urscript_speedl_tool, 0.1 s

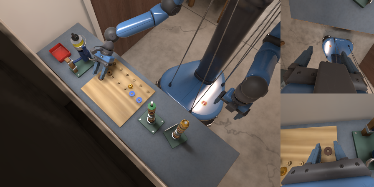R -266 839 477, -42 67 -61, -82 0 57, 42. L 349 767 248, 0 100 0, -72 0 70, 94. Base. Camera 892, -4 92 39, 100 5 0

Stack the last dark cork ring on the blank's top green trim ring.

speedl(in_tool([-0.015, -0.009, 0.017, 0.00, 0.00, 0.00]), a=5) # right
rq_move(141) # right
speedl(in_tool([0.000, 0.000, 0.000, 0.00, 0.00, 0.00]), a=5) # left
rq_move(0) # left
set_base([0.000, 0.000, 0.00])
